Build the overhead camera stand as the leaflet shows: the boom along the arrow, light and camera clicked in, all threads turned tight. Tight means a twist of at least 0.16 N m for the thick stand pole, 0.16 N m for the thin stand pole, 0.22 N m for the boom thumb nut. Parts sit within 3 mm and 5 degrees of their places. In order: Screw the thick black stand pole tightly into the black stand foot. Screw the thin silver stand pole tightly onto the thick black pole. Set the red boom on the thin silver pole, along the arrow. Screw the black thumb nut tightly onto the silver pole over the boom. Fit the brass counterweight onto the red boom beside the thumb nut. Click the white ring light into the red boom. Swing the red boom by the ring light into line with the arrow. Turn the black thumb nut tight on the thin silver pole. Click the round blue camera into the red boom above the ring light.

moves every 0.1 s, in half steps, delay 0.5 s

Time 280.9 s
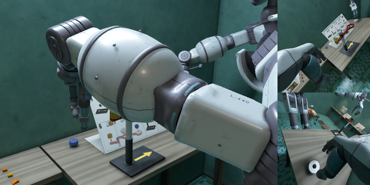C518 R566633622500600499474499403080t521508653i534608655m509608654e670535644 L458573416500600500534500406060t521482653i534402655m509401654e549546324

R502502500
R500502500
hold
hold
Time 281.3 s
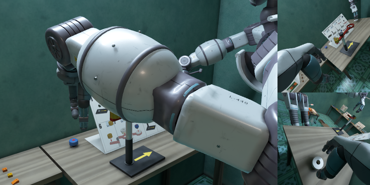C518 R567639624500600499474499404080t521508653i534608655m509608654e668536644 L458573416500600500534500406060t521482653i534402655m509401654e549547324

hold
R504516498
R506530498
R506538498
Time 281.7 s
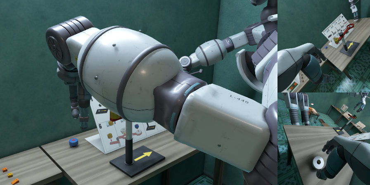C518 R567640624500600500474500404080t521508653i534608655m509608654e668536644 L458573416500600500534500406060t521482653i534402655m509401654e549546324

R500534500
R500528500
R500520500
R500510500
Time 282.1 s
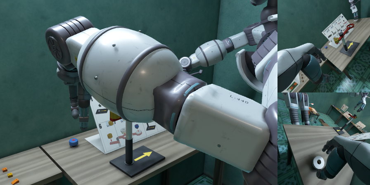C518 R567642624500600500474500403080t521508653i534608655m509608654e668536644 L458573416500600500534500406060t521482653i534402655m509401654e549546324

hold
R500502500
hold
hold
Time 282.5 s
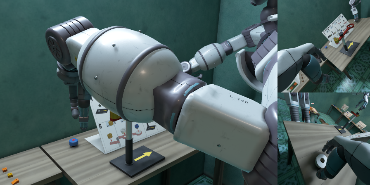C518 R568649624500600500474500403080t521508653i534608655m509608654e666538644 L458573416500600500534500406060t521482653i534402655m509401654e549546324

hold
Rt500506500i499497500m500497500
Rt500507500i499495500m500495500
Rt500507500i500495500m500495500
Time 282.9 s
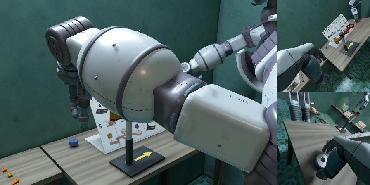C518 R568650624500600500474500404080t521508653i534608655m509608654e665539644 L458573416500600500534500406060t521482653i534402655m509401654e549546324

Rt500505500i500495500m500495500
Rt500504500i500495500m500495500
Rt500504500i500495500m500495500
Rt500504500i500495500m500495500
Ri500495500m500495500
Rt500503500i500495500m500495500
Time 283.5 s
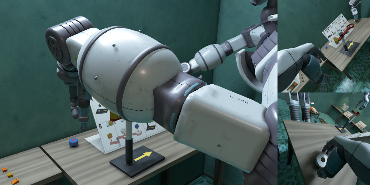C518 R568650624500600500474500404069t522514653i533603655m509604654e665539644 L458573416500600500534500406060t521482653i534402655m509401654e549546324

Rt500503500i500495500m500495500
Rt500504500i500495500m500495500
Rt500499500i500500499m500495500
Rt500502500i500498500m500499500
